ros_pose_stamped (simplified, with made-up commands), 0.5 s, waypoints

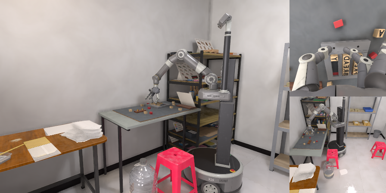R 674 -22 91, 9 3 -100, 86 -50 6, 34, tips 0 -30 176, 30 124 158, 0 28 178, -30 122 160. Base. Camera 27 1887 491, 37 -91 -17, -93 -37 -1
pose: {position: {x: 0.6737, y: -0.0224, z: 0.0906}, orientation: {x: 0.865, y: 0.499, z: 0.046, w: 0.009}}
gripper: {position: 0.0343}
thumb: {thumb_x: 0.0000, thumb_y: -0.0299, thumb_z: 0.1758}
index: {index_x: 0.0303, index_y: 0.1237, index_z: 0.1577}
middle: {middle_x: 0.0000, middle_y: 0.0276, middle_z: 0.1779}
ring: {ring_x: -0.0303, ring_y: 0.1216, ring_z: 0.1598}
base: {forward: 0.0000, left: 0.0000, turn_left: 0.000}

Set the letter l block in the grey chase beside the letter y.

pose: {position: {x: 0.7657, y: 0.0899, z: 0.0953}, orientation: {x: 0.906, y: 0.405, z: 0.120, w: -0.020}}
thumb: {thumb_x: 0.0000, thumb_y: -0.0298, thumb_z: 0.1757}
index: {index_x: 0.0303, index_y: 0.1242, index_z: 0.1570}
middle: {middle_x: 0.0000, middle_y: 0.0271, middle_z: 0.1778}
ring: {ring_x: -0.0303, ring_y: 0.1256, ring_z: 0.1563}
base: {forward: -0.0001, left: 0.0000, turn_left: 0.000}
